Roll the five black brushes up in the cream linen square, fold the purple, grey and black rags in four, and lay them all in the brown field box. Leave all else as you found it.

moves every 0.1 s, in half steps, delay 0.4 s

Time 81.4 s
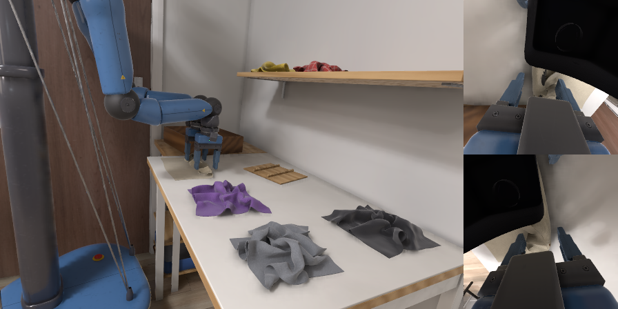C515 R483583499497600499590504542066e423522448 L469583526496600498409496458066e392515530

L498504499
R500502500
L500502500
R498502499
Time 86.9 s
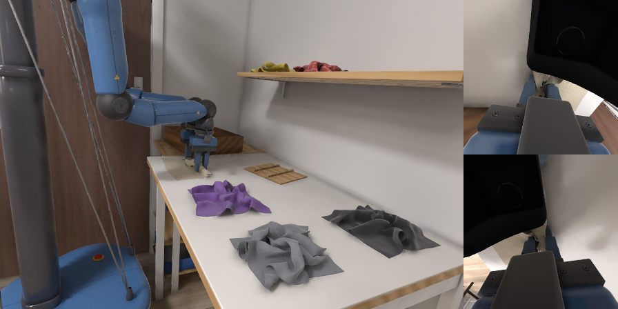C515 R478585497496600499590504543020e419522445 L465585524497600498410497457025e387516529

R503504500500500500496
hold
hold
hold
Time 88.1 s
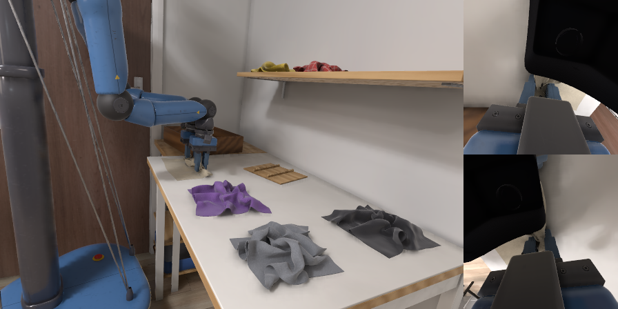C515 R478585497496600499590504543019e419522446 L465585524497600498410497457024e387516529

R506500502506500485500 L507500505506500487500
R508498503509500480506 L508496506509500480506
R508496503512500476500 L508494506512502476500
R510494503511500474506 L510492507513502475506
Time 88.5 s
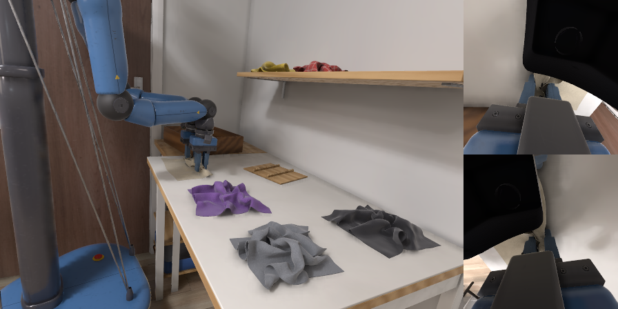C515 R478585497497600499590503543018e419522445 L465585524498600499410497457024e387516529

R510492503512500472500 L511492505513500475500
R509492504512500472506 L511494505513500475506
R509494504512500472500 L511494505514500473500
R509496504514500473500 L511494505514500470506
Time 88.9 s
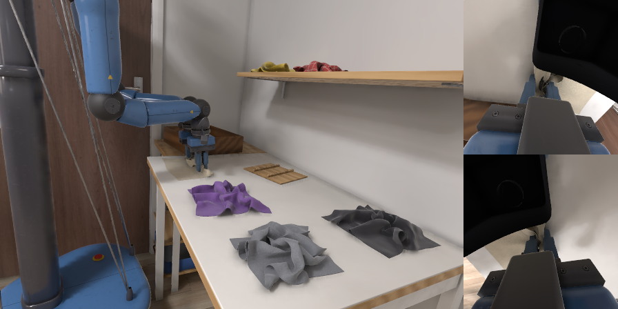C515 R479584497510599506590488542015e414522441 L466584525511599505410512458023e381519529

R509496504514500473500 L511494505514500470506
R509494504514500470500 L511494505514500470500
R509494504514500470500 L509494504514500470506
R509496504514500470500 L508494506514500470500
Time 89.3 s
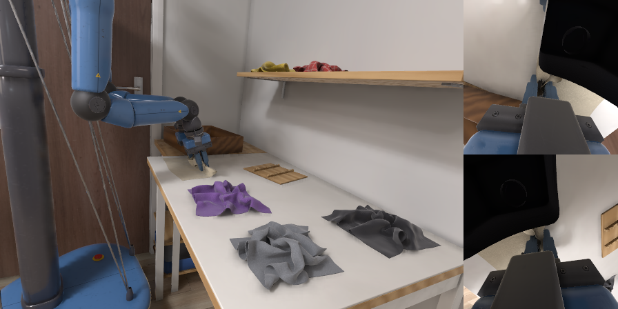C515 R482583498531594514585466540014e407522434 L469583526530594515414533460017e372521529

R509496504514500470500 L508494506514500470500
R508496503512500472500 L509496504514500470500
R508496503512500472500 L508496503512500472500
R508496503511500474500 L507494505511500474500
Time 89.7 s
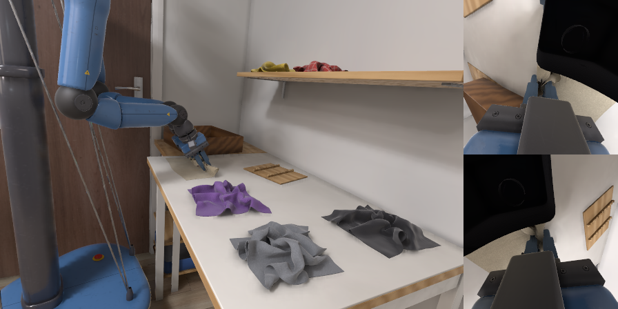C515 R484582499550583524576445534013e401520427 L471582527550584524424555465016e364522529

R508498503511500474500 L507494505511498474500
R508498503511500474500 L507496505513498475500
R506498502510500475500 L505496503513500475500
R506498502509500477500 L506496502510500475500
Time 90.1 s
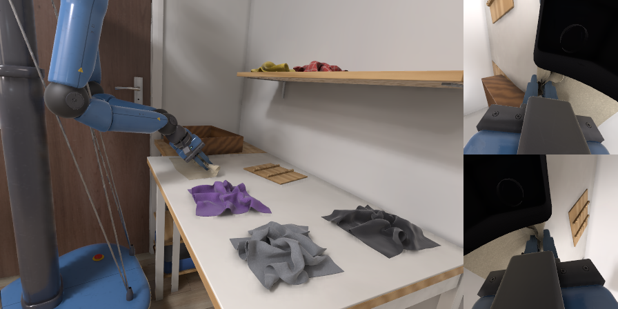C515 R486581500567568531562426528013e399519422 L473580528566568531438573472015e359522530

R504498501508498481500 L505498503508500481500
R502498501506498487500 L503498502505500489500
L503498500502500494500
R500500500500500497500
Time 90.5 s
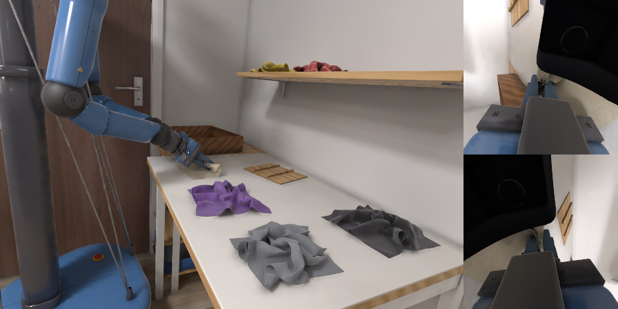C515 R487580501578551536546414521013e399519420 L474580529578551537454586479015e357522530

hold
R500500500
hold
R500492500 L500490500
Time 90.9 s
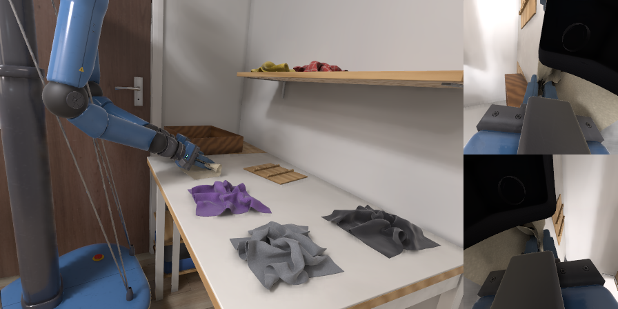C515 R488580501582541539537409517013e400519420 L475579529582542539462591483015e358522530

R502484501 L502484501
R502482501 L502480501
R500482500 L502480501
R500488500 L500486500
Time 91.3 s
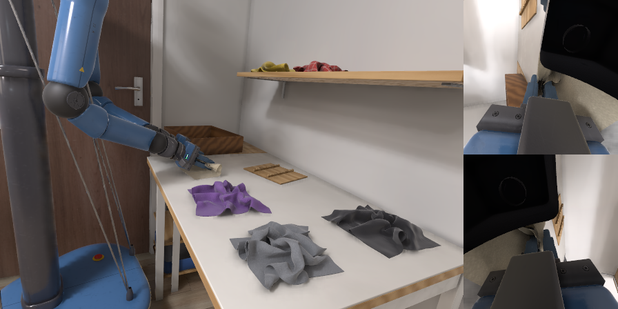C515 R488580501583541539537409517013e400519420 L475579529582541539462591483015e358522530

hold
hold
R498500499500500500520
L500500500501500498506
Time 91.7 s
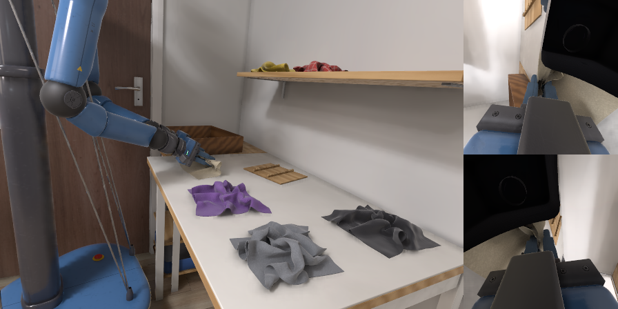C515 R488576502583541539537409517013e399518419 L475575529582541538462591483015e356522531

hold
hold
hold
hold
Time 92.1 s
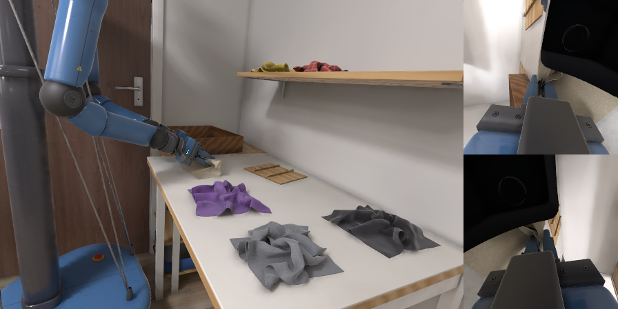C515 R488575502583541539537409516013e399518419 L475575529583541539463591483015e356522531

hold
hold
hold
R496498499500500500506
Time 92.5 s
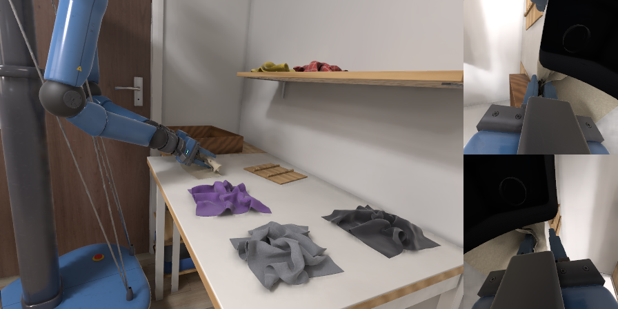C515 R488576501583541539537409517033e399518419 L475575529583541539463591483015e356522531

R491496499
R485494494
R480492493
R479490492 L500498500
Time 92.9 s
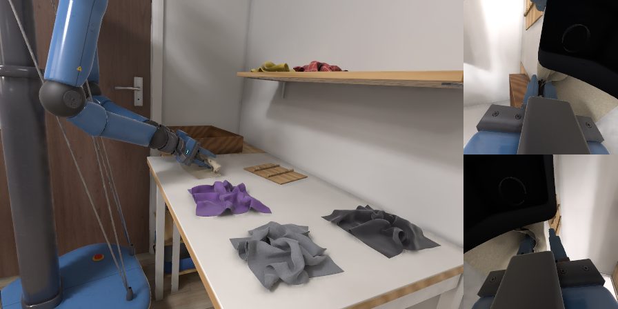C515 R488576501583541539537409517033e399518419 L475575529583541539463591483015e356522531

R480488493498500499518
R486490495
R492490497499500502500
R498490499498500506500
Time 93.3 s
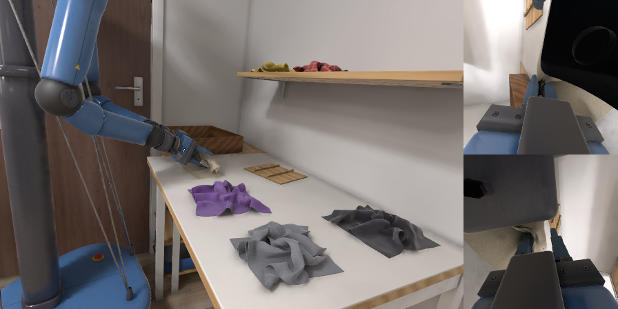C515 R485574500583541539537409517039e398517416 L475575529583541539463591483014e356522531

R500492500496500509500
R502492501494500513500 L500500500500500500506
R504494501491500516500
R504494501489500522500
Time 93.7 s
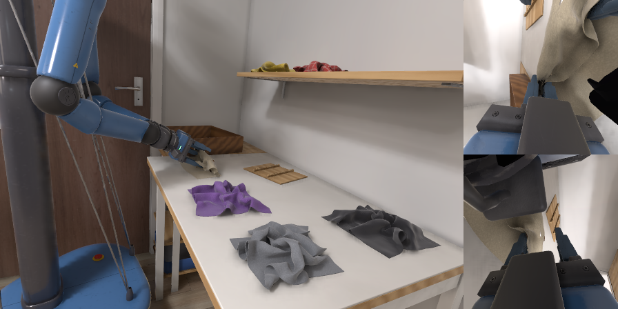C515 R482572499582542539538409518057e398516412 L475575529583541539463591483014e356522531

R503492502489502526500
R504492505488500528500
R505494503486500530500
R503496502485500531500
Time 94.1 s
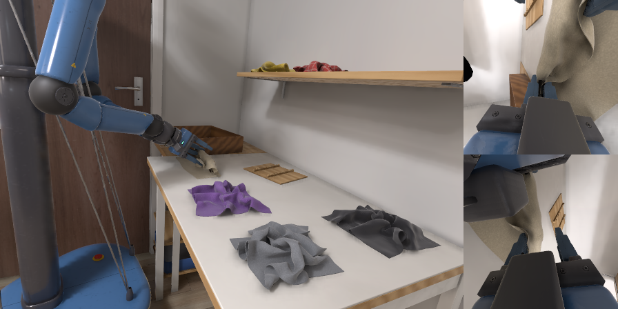C515 R483571499577553536547415523057e397516413 L475575529583541539463591483014e356522531

R503496502485500531500
R503496502484500533500
R503498502485500531500
R503500502486500530500
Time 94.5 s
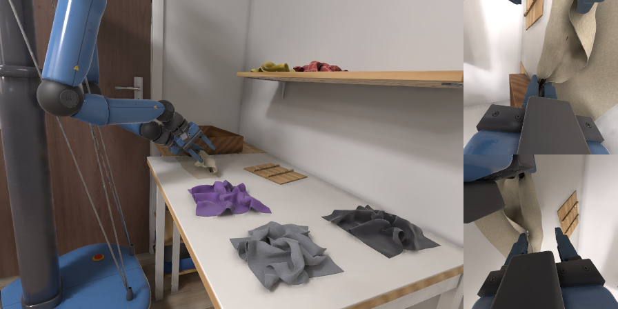C515 R484569500564571529565430530057e397518419 L475575529583541539463591483014e356522531

R503500502486500530500
R503500502488500528500
R504502501487500525500 L500500500500500500506
R504504501486500527500
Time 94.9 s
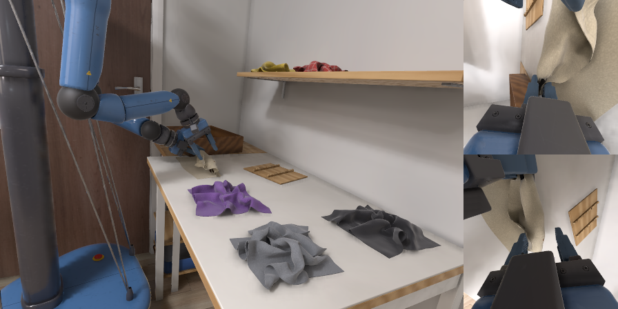C515 R484569500545587521579451537057e403521428 L475575529583541539463591483014e356522531

R505502503486500530500
R506502502486500530500 L500498500
R506502502486500530500 L500498500500500500506
R506500502486500530500
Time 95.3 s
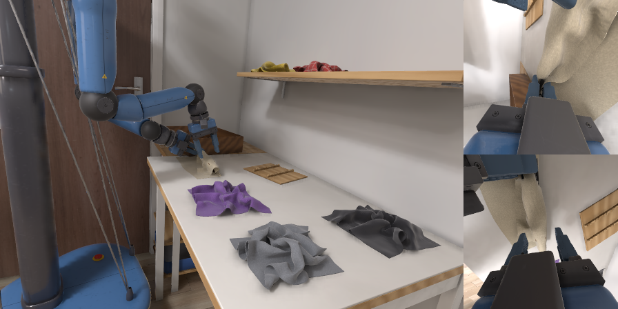C515 R485569501525596512587472541057e411522438 L475575529583541539463591483011e356522531

R508500503486500530500
R507500505486500527500
R505500503488500524500
R503498502491500520500
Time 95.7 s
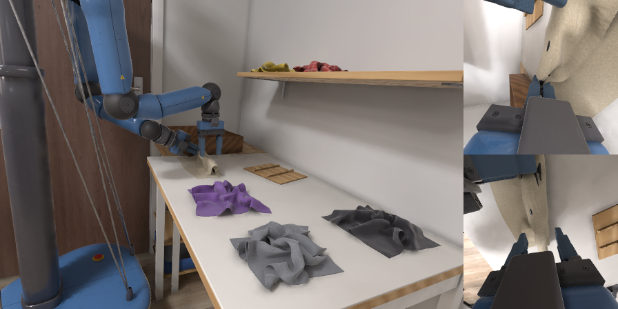C515 R486570501503600502590497542057e422522448 L475575530583541539463591483009e356522531

R504498501493500517500
R504498501495500511500
R502500501495500507500
R500500500498500503500
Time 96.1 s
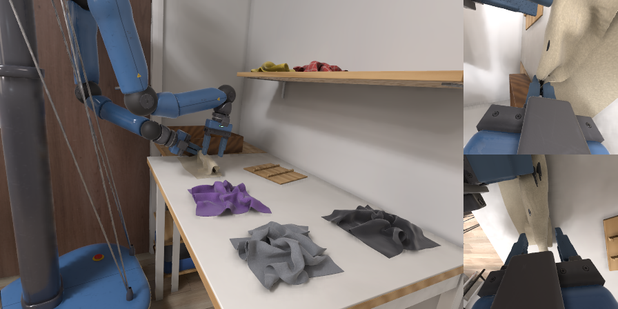C515 R488570502483598492589519542057e434519457 L475575530583541539463591483009e356522531

hold
hold
hold
hold
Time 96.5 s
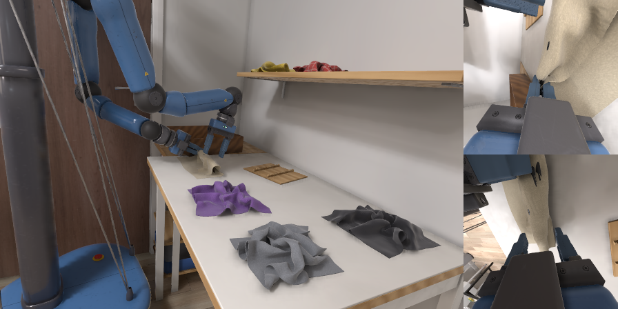C515 R488570502475596488587527541057e439517460 L475575529583541539463591483009e356522531

hold
R497500500501500498496
R496500499503500495500
R494498498505498489500 L500500500
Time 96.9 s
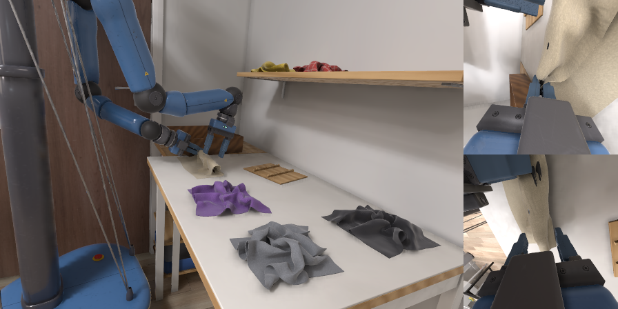C515 R488570502475596488587527541057e439516460 L475575529583541539463591483009e356522531

R491498499509498484500
R488500499512496479496 L500500500
R485500497513496475500
R485500497514496473500 L502500501
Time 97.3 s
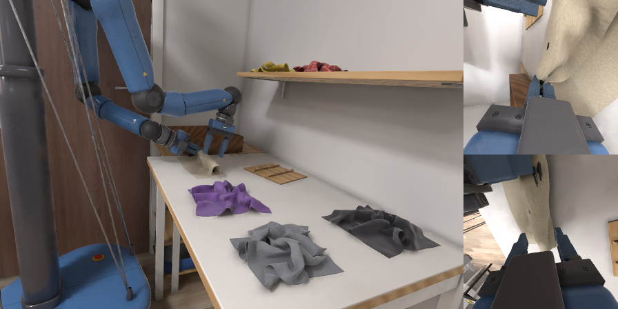C515 R488570502478597490588524542055e438517460 L475575530583541539463591483009e356522531

R485500497515496472500
R485498497516496470500 L502500501
R484498498518494468500 L502502501
R484498498518494468500
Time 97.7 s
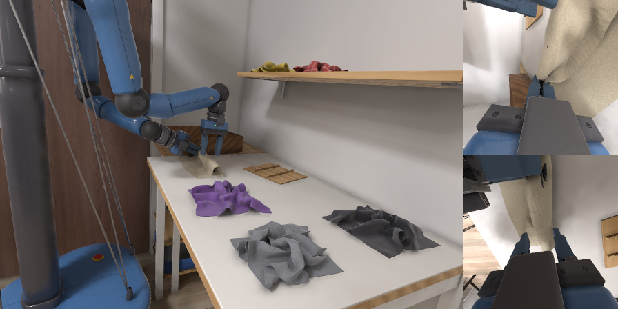C515 R485569502495600498589505545049e429520453 L476575530583541539463591483009e356522531

R484496498516496470500 L501500498
R486496500515496472500 L503500500
R487498501515496472500
R488500504517496473500 L502502501
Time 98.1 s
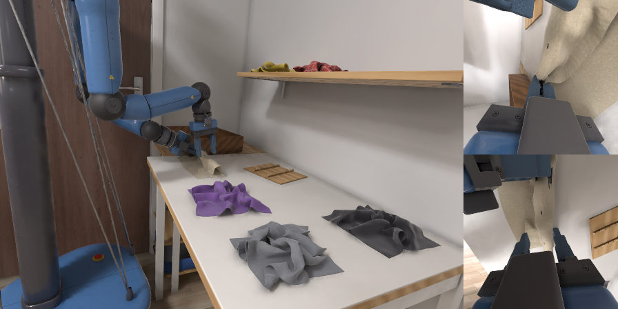C515 R482569501518598511585479548049e415522442 L476576530583541539463591483009e357522530

R488500504518494474500
R486502502518494474500 L502502501
R486506502518494474500 L502502501
R485508504518494474500 L502502501
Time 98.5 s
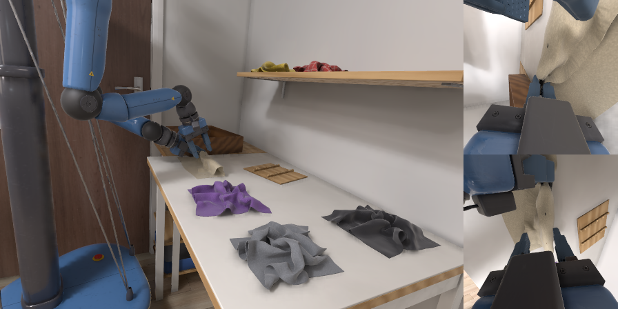C515 R479569501538590523577455546049e404521430 L476576530583541539463591483009e357522530

R485508504520494472500 L502502501
R487508505518494474500 L502502501
R488510504517494475500 L502502501
R489510505517494475500 L502504501
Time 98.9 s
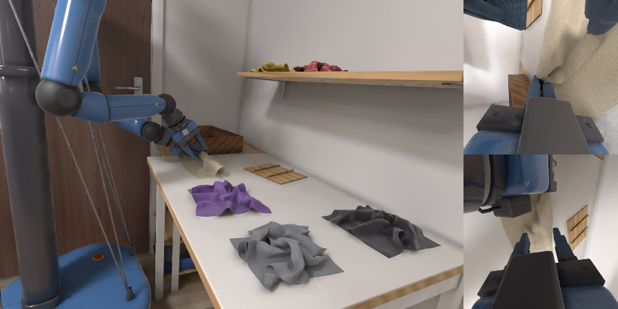C515 R476569502553576537564435542049e396518419 L477577530583541539463591483009e358522530

R491508506516494477500 L502504501
R494508505514496480500 L502502501
R497508505512496484500 L503502502
R501508506510496485500
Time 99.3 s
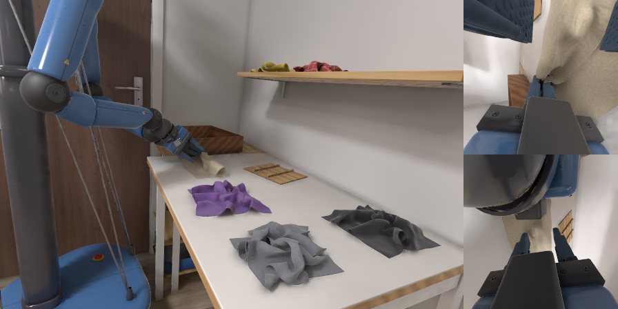C515 R473572503565559548548419534049e394515410 L477577530583541539463591483009e358522530

R504508505512498486500 L502502501
R505506506511498488500 L503502500
R504506508510498490500
R504504508507498490500 L502500501
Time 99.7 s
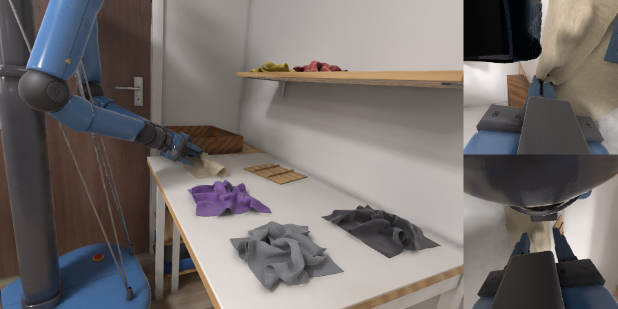C515 R472574504570544556534410527049e396514407 L478578531583541539463591483009e359522530

R505502506505498493500
R510500507
R513500506
R516500509
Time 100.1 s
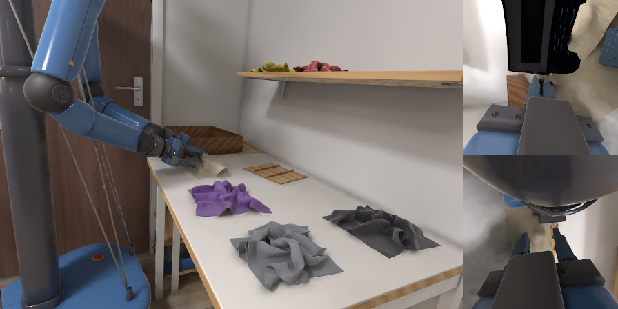C515 R473575506572533560526406521049e397515409 L478578531583541539463591483009e360522530

R519500508
R522500511
R524498512
R525498513 L500500500
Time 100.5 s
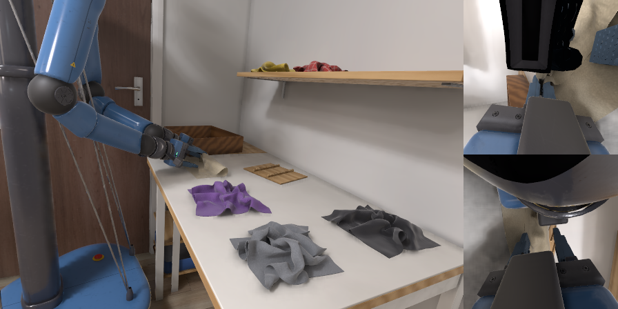C515 R475576507573531561524405520049e397516412 L478578531583541539463591483009e360522530

R526500511
R525500513
R525500513
R524500512
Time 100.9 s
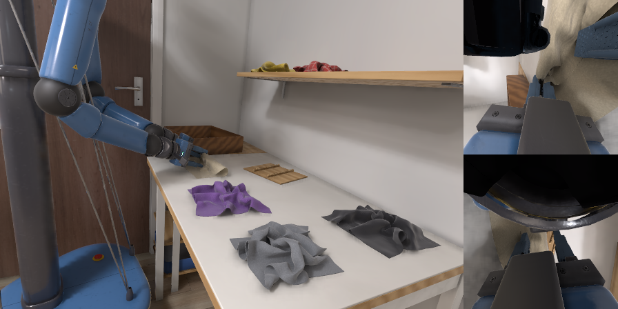C515 R480576510573531561524405520049e397517416 L478578531583541539463591483009e360522530

R523500509
R519500508
R517498507
R511500505
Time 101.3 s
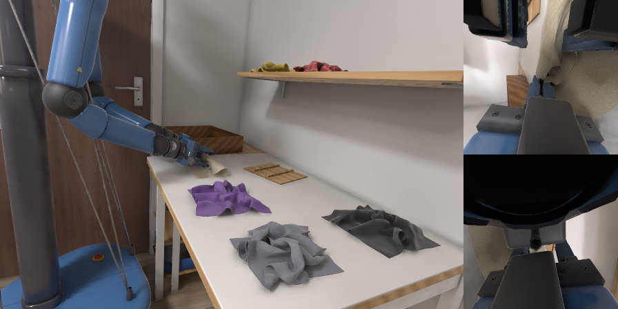C515 R486575513573531561524405520049e398519421 L478579531583541539463591483009e360522530

R505500503
R502500501
hold
hold
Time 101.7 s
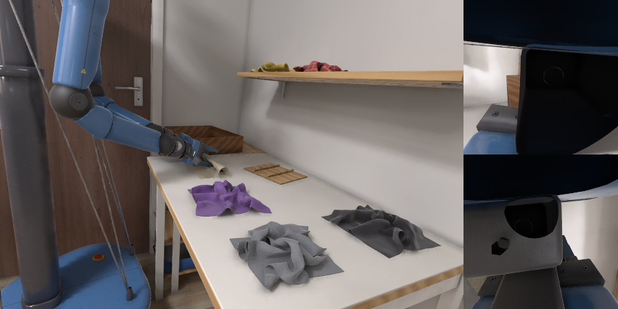C515 R490576514573531561524405520049e400520425 L478579531583541539463591483009e360522530

R502500497500502500500
R505500493500504500500
R505498489500508500500
R508498486500510500500
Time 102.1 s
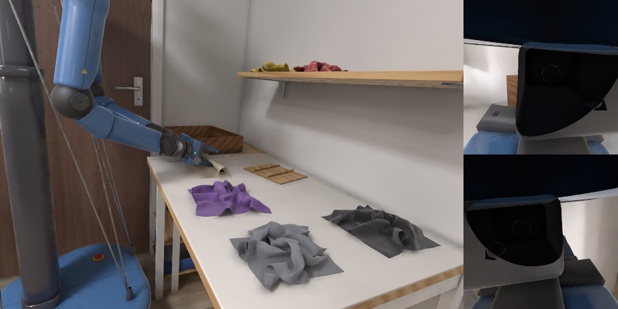C515 R490576515573531561524405520049e400520426 L478579531583541539463591483009e360522530

R508498481500512500500
R511500478500512500500
R511500478500512500500
R510500475500512500500
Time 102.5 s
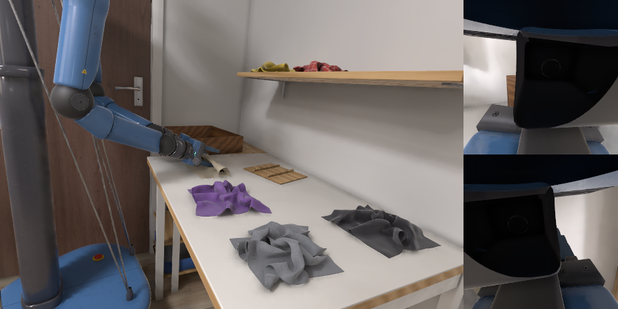C515 R491576513575531558525405519049e400520425 L478579531583541539463591483009e360522530

R510500475500512500500
R511500474499512502500
R512498472499510502500
R515498469499510502500
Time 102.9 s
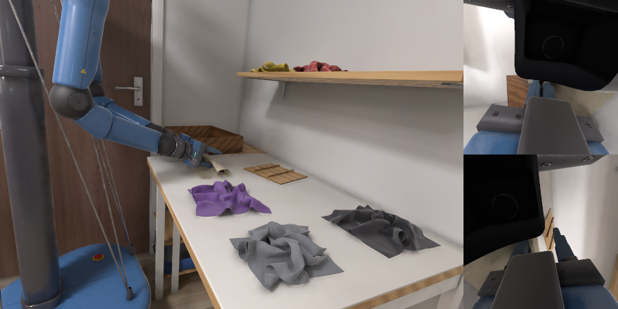C515 R493576508580531551526405516049e400520425 L478579531583541539463591483009e360522530

R514500466499510502500
R514500466499510502500
R515500469499508502500
R515498469499508502500
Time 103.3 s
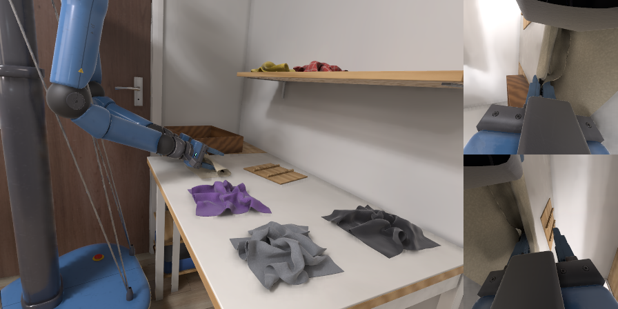C515 R496575503583532545528405515049e399519424 L478579531583541539463591483009e360522530

R513498468498506503500
R512500469497502505500 L500500500502500501500
R512500469498502506500 L500500500505500503500
R512500469498502506500 L500500500506500502500
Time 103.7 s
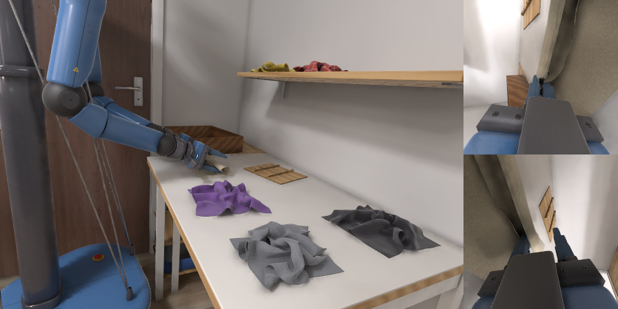C515 R499576495586534538531406513049e396519425 L478579531583541539463591483009e360522530

R512500472497502505500 L500500500506500502500
R513498475 L500502500505500503500
R508496481499500502500 L500502500505500503500
R504496488
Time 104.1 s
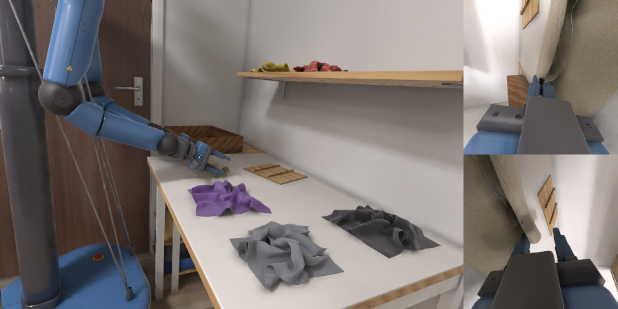C515 R502576488585538536535407514049e393519426 L478579531582541540462591485009e360522529

R502498494
hold
hold
hold
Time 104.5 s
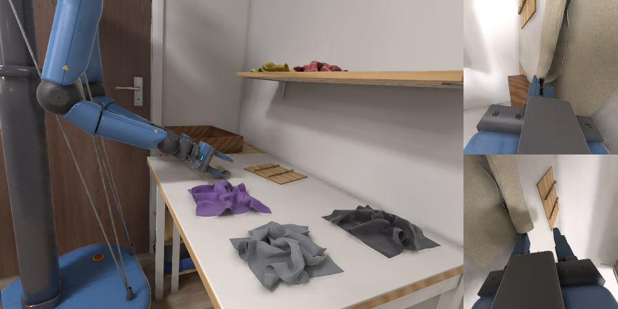C515 R504575483585540535537408515049e391518428 L478579531581541541460591489009e361522529

hold
R502492497497502505496
R500484497494500513500
R495478504491496523500
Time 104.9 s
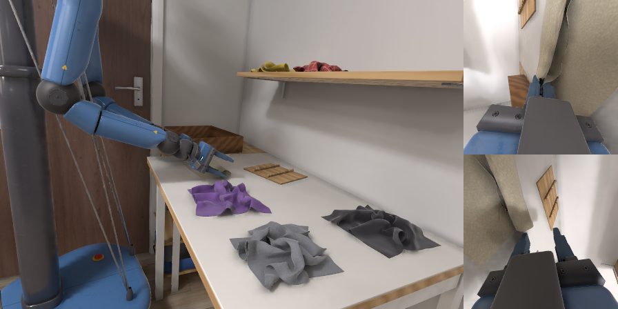C515 R504575483585540535537408515049e390518428 L478579531581541542460591489009e361522529

R493474507489494529500
R491476509487492532496
R491486509485494531500
R490496510485496531496
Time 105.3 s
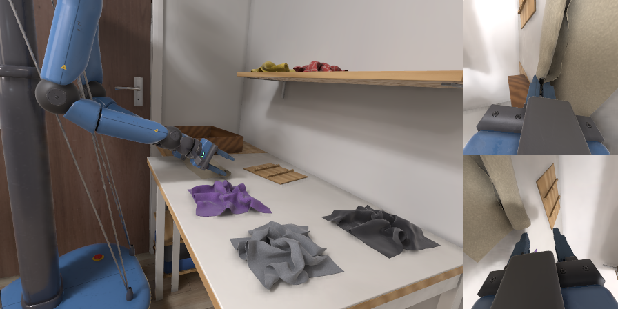C515 R504573482582547533543412518046e390518428 L478579531581541542460591489009e361522529

R488502514485498531500
R485506521485500531496
R482506529485502531500
R479506534486500534496
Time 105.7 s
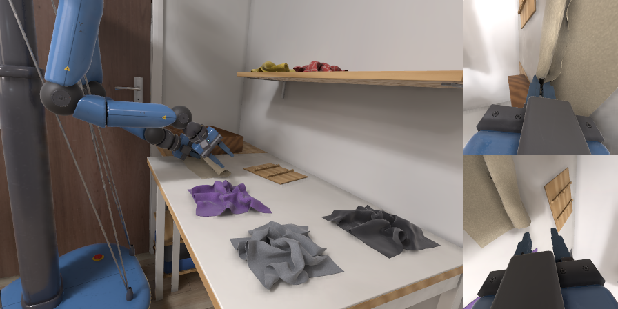C515 R502569484567568531561426529037e392519430 L478579531581541542460591489009e361522529

R477506535486500534500
R479506534485500531496
R479506534486500530500
R481504531488500528496
